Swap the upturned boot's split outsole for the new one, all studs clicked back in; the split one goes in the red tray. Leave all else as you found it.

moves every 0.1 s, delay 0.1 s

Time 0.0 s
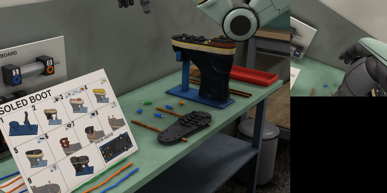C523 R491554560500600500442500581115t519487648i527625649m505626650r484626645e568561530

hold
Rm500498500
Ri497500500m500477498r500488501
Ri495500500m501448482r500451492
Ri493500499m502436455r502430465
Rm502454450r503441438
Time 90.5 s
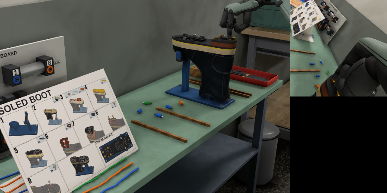C523 R584595632473596496406473481000t527553596i523558649m508553590r487548580e651584572

R500514502
R500508501
R500499501
R498490502
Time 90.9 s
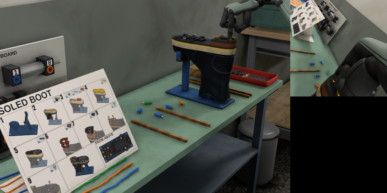C523 R584595632474596495406473481000t527553596i523557649m508553590r487548580e651584572

R488487507
R478489512i500501500
R474497514
R475504514
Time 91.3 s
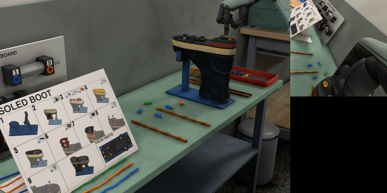C523 R578591636474597495405474481000t527553597i523557649m508553590r487548580e646579577

R485510509
R496513503
R502513500
R503512500i499502501
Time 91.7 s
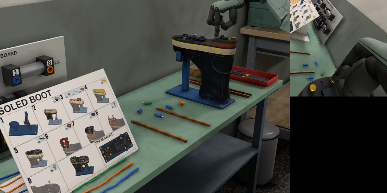C523 R572595639475597495405474481000t527552597i523557649m508553590r487548580e644578578

R502516500i499503501
R501519500i500502501
Ri500501500
Ri500499500
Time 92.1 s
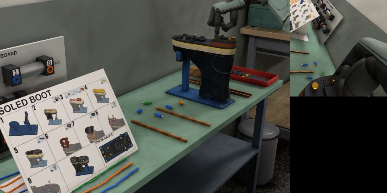C523 R573595639473596496406473481000t527553596i523559649m508553590r487548580e645578578

R500515500
R500511500
R499503500
R499495500i500498499
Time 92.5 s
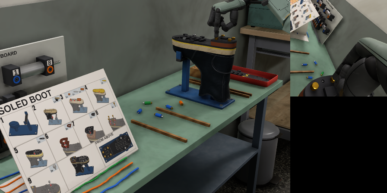C523 R573595639473596495406473481000t527553596i523559649m508553590r487548580e645578578

R499487500i500497499
R500481499i500499500
R501484499
R501490499
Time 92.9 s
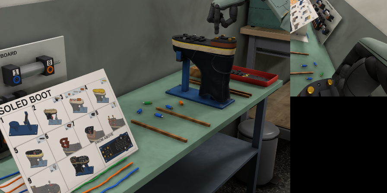C523 R572590639474597495405474481000t527553596i523557649m508553590r487548580e644577579

R500495501
hold
Ri500501500
hold
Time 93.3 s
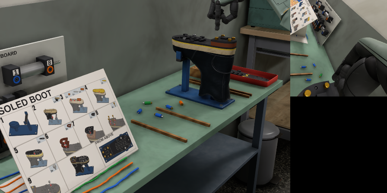C523 R573588639474597495405474481000t527553596i523557649m508553590r487548580e644576580

R500500500500501500500
R497500502500502500500
R492500505500504500500
R484500510500509500500
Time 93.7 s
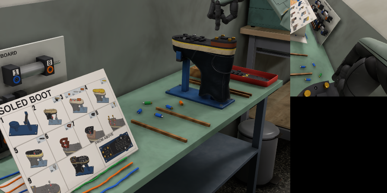C523 R572588639474597495405474482000t527552597i523556649m508553590r487548580e644576580

R477500515500513500500
R471500518500516500500
R467501521501518500500
R466504522501519500500
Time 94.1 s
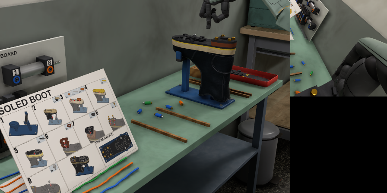C523 R563587645474597499403474500000t527552597i523556648m508553590r487548580e640575580

R466506522501519500500
R467508521501519500500
R470511519501517501500
R480516513502512501500
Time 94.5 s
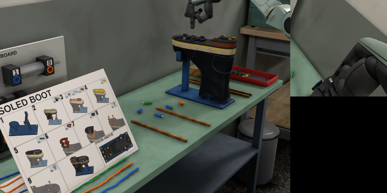C523 R548590655476597506407475527000t527552597i523556648m508553590r487548580e632572579

R490520507502506500500
R497521503
R500519501
R502517501500501501500
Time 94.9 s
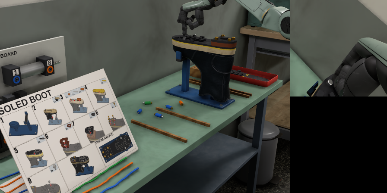C523 R542598660477597510410475536000t527552597i523556648m508553590r487548580e630572578

R502515501
R503517501
R503519502i499503501
R503519503i499501501
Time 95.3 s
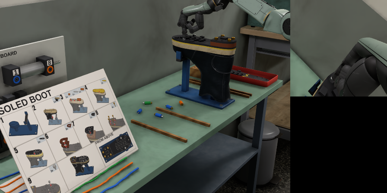C523 R542601659475596511411472537000t527552597i523557649m508553590r487548580e630573577

R503518503i499503501
R502514503i500501500
R501507502499500497500i500499500
R501497502
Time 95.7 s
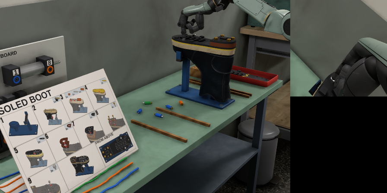C523 R542601659474596511411472537000t527553596i523559649m508553590r487548580e631573577

R502488503i499501500
R511486514i500499500
R523491526
R529497532
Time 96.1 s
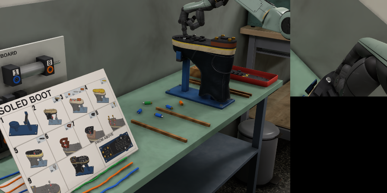C523 R544597662476597510411474537000t527553596i523559649m508553590r487548580e631572579

R527502531
R516509520
R505515507
R499514499
